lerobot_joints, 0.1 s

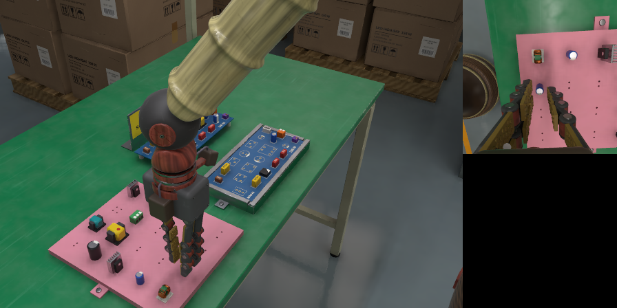R joints -33 40 15 88 -1 38 -66, 567 353 62, 0 -1 -100, 99 17 0, 22. Torso joints 246. Camera 169 679 659, 53 -60 -60, -74 -67 1
{"j1.pos": -33.5, "j2.pos": 39.8, "j3.pos": 14.7, "j4.pos": 87.5, "j5.pos": -0.6, "j6.pos": 37.8, "j7.pos": -65.8, "grip.pos": 17, "t1.pos": 246.4}

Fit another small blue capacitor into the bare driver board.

{"j1.pos": -33.4, "j2.pos": 39.8, "j3.pos": 15.0, "j4.pos": 87.7, "j5.pos": -0.3, "j6.pos": 37.2, "j7.pos": -66.1, "grip.pos": 17, "t1.pos": 246.5}
